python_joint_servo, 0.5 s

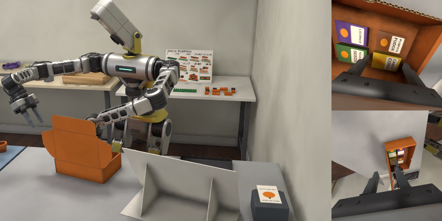R joints 85 44 -78 68 114 -84 -69, 543 -211 246, -2 55 -84, -100 -4 -1, 45. L joints 81 13 -106 78 81 -70 69, 482 32 53, 7 0 -100, -2 100 0, 93. Torso joints 432. Base. Camera 1627 872 853, -86 -37 -36, -39 92 0
right.servo_j([1.488, 0.776, -1.365, 1.187, 1.998, -1.474, -1.212])
right.gripper.move(0.045)
left.servo_j([1.418, 0.235, -1.841, 1.359, 1.413, -1.214, 1.205])
left.gripper.move(0.093)
torso.move(0.432)
base.move(0.000, 0.000, 0.000)

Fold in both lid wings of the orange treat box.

right.servo_j([1.487, 0.777, -1.365, 1.188, 1.998, -1.473, -1.212])
left.servo_j([1.589, 0.599, -1.746, 1.743, 1.484, -1.237, 0.822])
left.gripper.move(0.073)
